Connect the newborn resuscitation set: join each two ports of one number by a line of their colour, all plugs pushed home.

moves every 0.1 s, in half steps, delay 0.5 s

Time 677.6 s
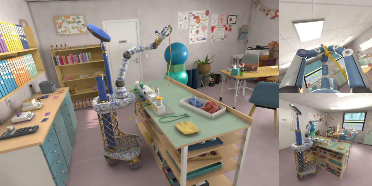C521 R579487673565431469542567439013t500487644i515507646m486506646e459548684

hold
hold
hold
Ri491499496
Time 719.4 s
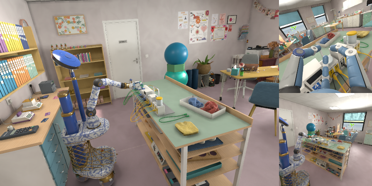C521 R492638665595506469476576440029t500478647i520511646m480512646e379607630

R502496534532484531500
R502496534531480529500
R500498535531478525500
R500498535528478524500
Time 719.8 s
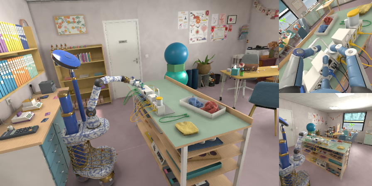C521 R492637671590533472458582461029t500478647i520511646m480512646e381607630

R501498532523482518500
R503500528516486514500
R501502516
R499500504502498502500
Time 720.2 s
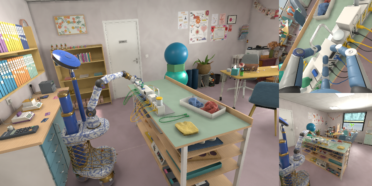C521 R492637679581558492442578476029t500478647i520511646m480512646e384609627

hold
R500500500
hold
hold
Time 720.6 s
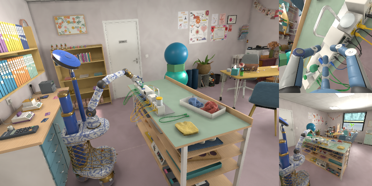C521 R492637688570570517433572482029t500477647i520511646m480512646e390611625

B501499500
B503494500
B506488500
B510481500
B513475500
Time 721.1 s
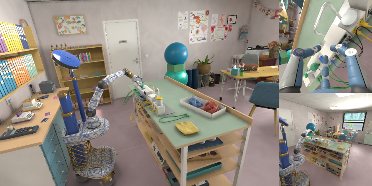C521 R492637689569570518432571482029t500477647i520511646m480512646e390611625

B516470500
B518464501
B521459501
B523454500
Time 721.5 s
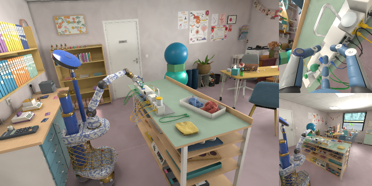C521 R494637687569570518432571482029t500477647i520511646m480512646e392611623

B526450500
B528446501
B529443501
B530441500
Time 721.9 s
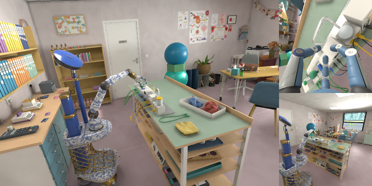C521 R503637676569570518432571482029t500477647i520511646m480512646e402611612

B531438500
B532437500
B533436501
B533437501
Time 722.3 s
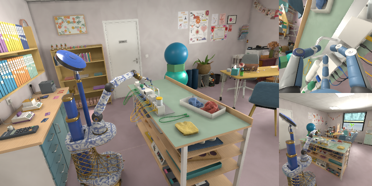C521 R520637658569570519432571482029t500477647i520511646m480512646e418611594

B532437501
B532438500
B531440500
B529443500
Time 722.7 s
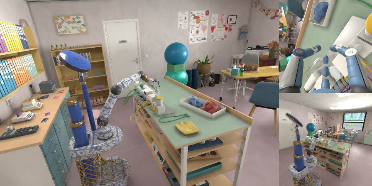C521 R540637635569570519432571482029t500477647i520511646m480512646e438611571

B527446501
B526450501
B524454500
B521459500
